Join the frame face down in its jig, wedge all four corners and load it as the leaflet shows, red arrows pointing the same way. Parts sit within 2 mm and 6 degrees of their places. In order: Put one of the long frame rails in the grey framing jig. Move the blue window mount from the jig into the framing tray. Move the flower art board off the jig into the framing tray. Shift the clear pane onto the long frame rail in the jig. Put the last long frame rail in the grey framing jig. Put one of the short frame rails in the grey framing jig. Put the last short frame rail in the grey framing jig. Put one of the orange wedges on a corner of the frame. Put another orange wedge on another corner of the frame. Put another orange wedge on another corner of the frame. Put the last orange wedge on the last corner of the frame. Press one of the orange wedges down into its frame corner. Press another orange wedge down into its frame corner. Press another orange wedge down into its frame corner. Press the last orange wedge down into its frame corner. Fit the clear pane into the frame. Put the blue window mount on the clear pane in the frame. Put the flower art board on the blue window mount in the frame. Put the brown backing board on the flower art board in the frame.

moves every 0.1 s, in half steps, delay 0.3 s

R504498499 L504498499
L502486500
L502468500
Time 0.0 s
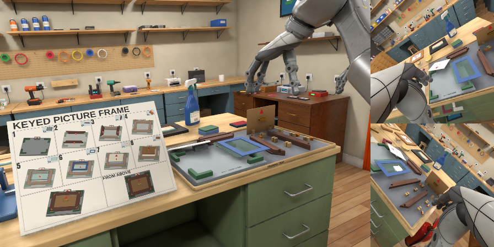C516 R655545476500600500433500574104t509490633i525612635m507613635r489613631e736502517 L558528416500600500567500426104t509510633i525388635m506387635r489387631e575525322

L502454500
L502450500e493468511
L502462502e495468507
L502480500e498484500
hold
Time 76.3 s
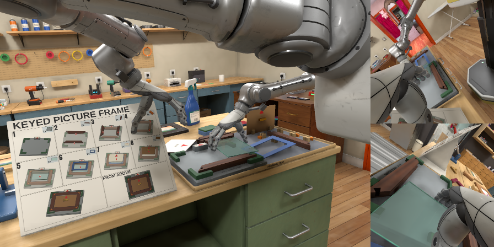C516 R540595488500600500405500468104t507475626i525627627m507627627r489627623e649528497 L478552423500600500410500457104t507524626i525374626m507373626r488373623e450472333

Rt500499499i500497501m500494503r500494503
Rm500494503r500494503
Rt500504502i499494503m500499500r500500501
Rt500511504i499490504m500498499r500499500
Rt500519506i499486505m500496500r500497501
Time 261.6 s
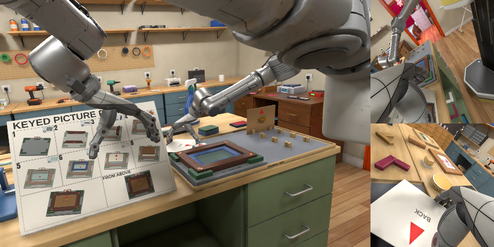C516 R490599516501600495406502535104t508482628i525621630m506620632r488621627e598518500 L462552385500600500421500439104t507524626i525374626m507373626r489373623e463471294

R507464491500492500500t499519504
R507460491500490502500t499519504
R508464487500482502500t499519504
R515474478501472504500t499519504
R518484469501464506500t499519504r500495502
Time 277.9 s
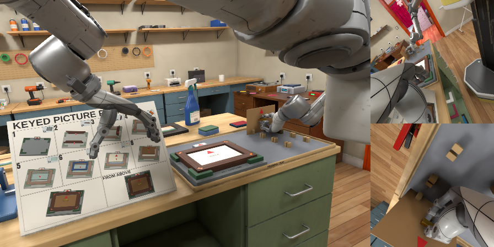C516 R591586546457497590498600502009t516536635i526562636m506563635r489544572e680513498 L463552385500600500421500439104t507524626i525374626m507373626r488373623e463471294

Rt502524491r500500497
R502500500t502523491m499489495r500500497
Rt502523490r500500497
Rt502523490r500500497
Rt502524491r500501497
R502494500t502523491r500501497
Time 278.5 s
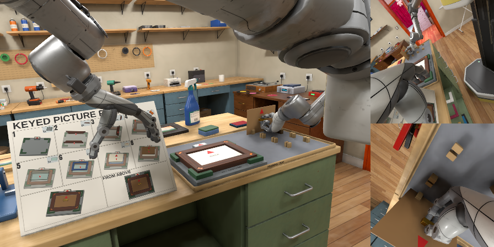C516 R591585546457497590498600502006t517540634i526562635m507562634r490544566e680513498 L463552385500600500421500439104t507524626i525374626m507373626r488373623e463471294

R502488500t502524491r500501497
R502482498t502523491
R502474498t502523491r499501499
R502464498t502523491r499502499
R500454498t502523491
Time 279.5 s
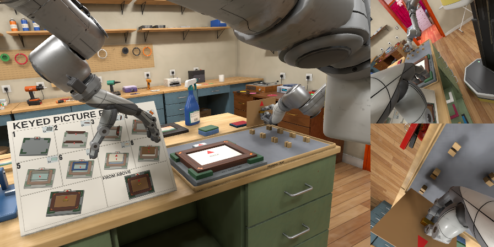C516 R590573545457500590499600500006t517540634i526562635m507563635r489547560e682504498 L463552385500600500421500439104t507524626i525374626m507373626r489373623e463471294

R443498437466498485500t502523491
R443496437466500485500t502523491
R445496437466500485500t502523491
R445498437464500485500t502523491
R443498437464498485500t502523491
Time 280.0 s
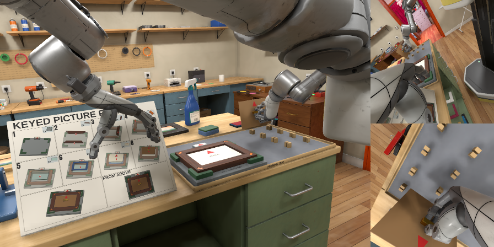C516 R577572531458529586511596473006t517540634i526562635m507563635r489547560e671499504 L462552385500600500421500439104t507524626i525374626m507373626r489373623e463471294

R443498437466498485500t502523491
R443498439466500485500t502523491
R443498439464500485500t502523491
R443498439464500485500t502523491
R443498439466498485500t502523491
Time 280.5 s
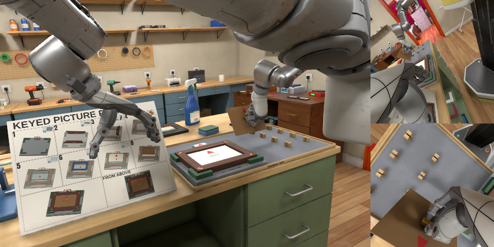C516 R563573514463559572524581446006t517540634i526562635m507563635r489547560e652496509 L463552385500600500421500439104t507524626i525374626m507373626r489373623e463471294

R443500441466498487500t502523491
R443500441466500487500t502523491
R443500441466500485500t502523491e411500497
R443500443466498485500t502523491
R445500443466498487500t502523491
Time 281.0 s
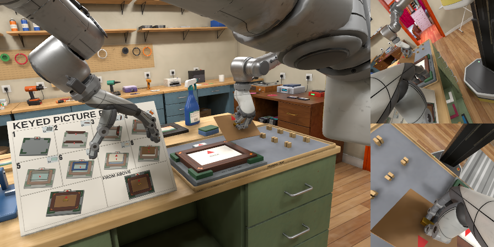C516 R548574497472583549534556425006t517540634i526562635m507563635r489547560e631495511 L462552385500600500421500439104t507524626i525374626m507373626r489373623e463471294

R445500441466500487500t502523491
R445502441466500485500t502523491
R445502443466498485500t502523491
R445504443466498487500t502523491
R445506443466500487500t502523491e423534467
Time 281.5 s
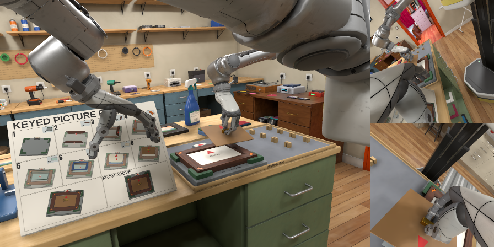C516 R533575481485597521541525412006t517540634i526562635m507563635r489547560e609499508 L462552385500600500421500439104t507524626i525374626m507373626r489373623e463471294

R450512448468500488500t502523491
R469526466479500493500t502523491
R488540484492500497500t502523491
R499528496t502523491
Rt502523491
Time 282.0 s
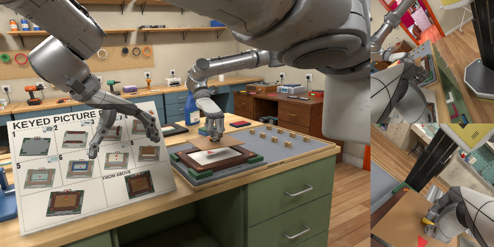C516 R520579467496600493543495410006t517540634i526562635m507563635r489547560e591508500 L462552385500600500421500439104t507524626i525374626m507373626r488373623e463471294

Rt502523491
R504498499t502523491
Rt502523491
Rt502523491
R504498501t501523491
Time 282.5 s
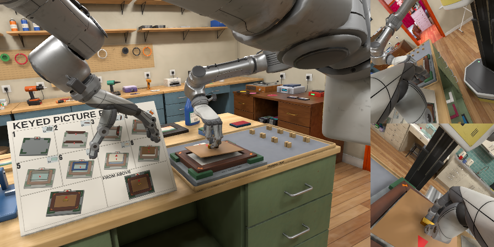C516 R520583466496600492543495410006t517540634i526562635m507563635r489547560e590511499 L462552385500600500421500439104t507524626i525374626m507373626r489373623e463471294

R506496501t501523491
Rt501523491
R504498499t501523491
Rt501523491
Rt501523491
R502500500498500498500t501523491
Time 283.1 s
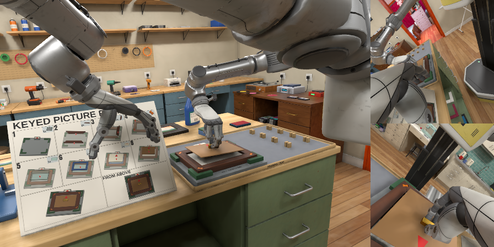C516 R520583466496600492543495410006t517540634i526562635m507563635r489547560e591511499 L462552385500600500421500439104t507524626i525374626m507373626r488373623e463471294

R502504500494500499500t501523491
R502508500494500499500t501522491
R502510502t501522491
R502510500t501523491
R504510499t501522491
R504510501t501522491
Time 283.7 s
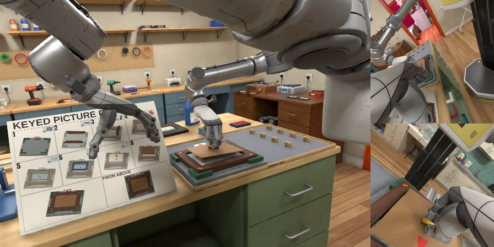C516 R520584466497599489542491410006t517540634i526562635m507563635r489547560e590513498 L462552385500600500421500439104t507524626i525374626m507373626r489373623e463471294

R503506506t501522491
R503502506t501522491
R505500503504500501500t501522491
R508502501507502503500t501522491
R508502499507502503500t501522491e503492504
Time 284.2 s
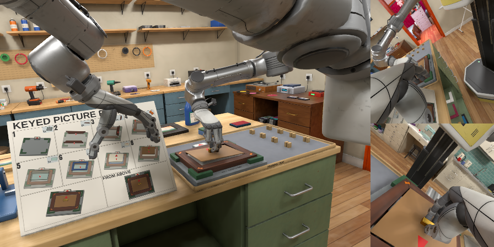C516 R520587467497599489542491410006t517540634i526562635m507563635r489547560e590515497 L462552385500600500421500439104t507524626i525374626m507373626r489373623e463471294

R506504497506500499500t501522491
R503504495505500495500t501522491
R501506496505500493500t501522491
R499506496503500493500t501522491
R500504498501500496500t501522491
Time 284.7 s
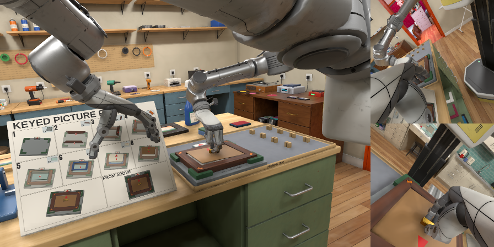C516 R521588467497600494542496409006t517540634i526562635m507563635r489547560e590513498 L463552385500600500421500439104t507524626i525374626m507373626r489373623e463471294

R502502498502500498500t501522491
R504502499t501522491
Rt501522491
Rt501522491
R502498500t501522491
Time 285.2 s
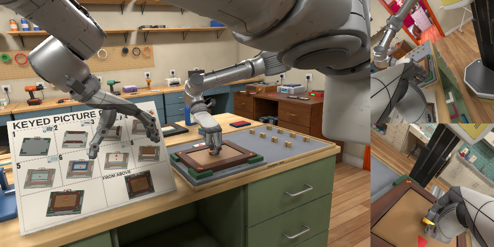C516 R520589467501600497542497409006t517540634i526562635m507563635r489547560e587513497 L462552385500600500421500439104t507524626i525374626m507373626r489373623e463471294

Rt501522491
Rt501522491
Rt501522491
Rt501520493i498489496m499490495
Rt500509497i499495498m499495498
Rt500499500i500501500m501500500
Rm500501500
Ri500501500
Rt500499500i500501500m500501500
R504500499t500498500i500502500m500502500
Rt499496500i500503500m500504500
Rm500503500
Rt499496500m500501500
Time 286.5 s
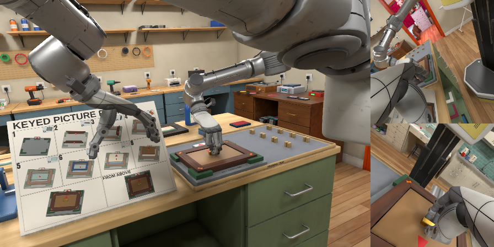C516 R520589467501600497542497409011t516538634i526565636m507565635r489547560e587513497 L462552385500600500421500439104t507524626i525374626m507373626r488373623e463471294

Rm500499500
hold
hold
R504484499
R506468499t499495501i500502500m500502500r500499502
R518450497t499494500i500506500m500506500r501498506
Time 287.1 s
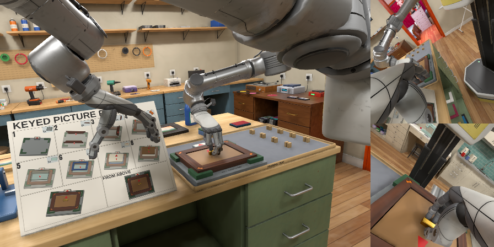C516 R520589467501600497542497409016t516535633i526567636m507567635r489547560e588513497 L462552385500600500421500439104t507524626i525374626m507373626r489373623e463471294

R532440497t499492500i499509500m500509500r501497507
R546430497t499491500i499511500m500511500r500498507e536458525
R558426496t498490500i500511500m500511500r500499505e546450528
R562424495t498489500i500511500m500511500
R562426493t498489500i500510500m500511500r500500502
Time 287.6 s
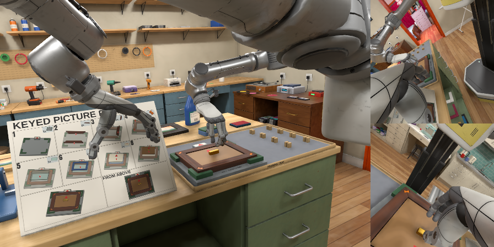C516 R526577466501600497542497409035t514525634i525577636m507576635r489544567e594506501 L462552385500600500421500439104t507524626i525374626m507373626r489373623e463471294

R558428494t498489500i500510500m500510500
R554432496t499493500
R546444497e536464509 Le497502505
R538456497
R522476497
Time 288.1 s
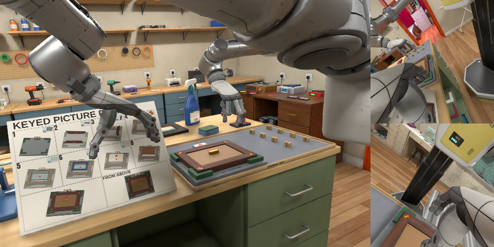C516 R541558465501600498542498409067t512509634i526593636m507592635r489543571e609494508 L462552385500600500421500439104t507524626i525374626m507373626r488373623e463471294

hold
R502498500
hold
hold
hold
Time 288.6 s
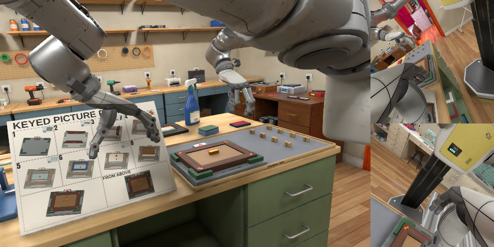C516 R545552465501600497542497409069t512508634i526594636m507593635r489543571e613490508 L462552385500600500421500439104t507524626i525374626m507373626r489373623e463471294

hold
hold
hold
hold
hold
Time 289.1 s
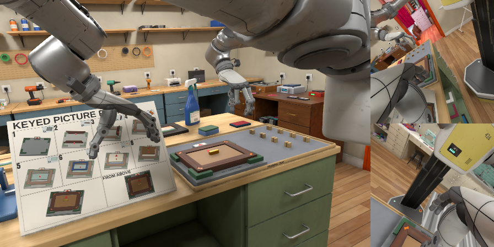C516 R545552465501600497542497409069t512508634i526594636m507593635r489543571e613490508 L462552385500600500421500439104t507524626i525374626m507373626r488373623e463471294

hold
hold
hold
hold
hold
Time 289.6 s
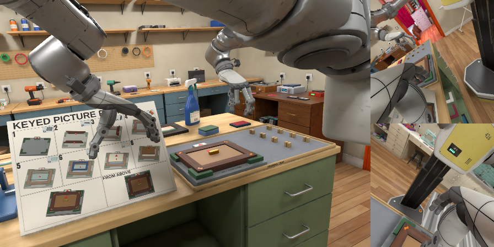C516 R545552465501600497542497409069t512508634i526594636m507593635r489543571e613490508 L462552385500600500421500439104t507524626i525374626m507373626r489373623e463471294

done
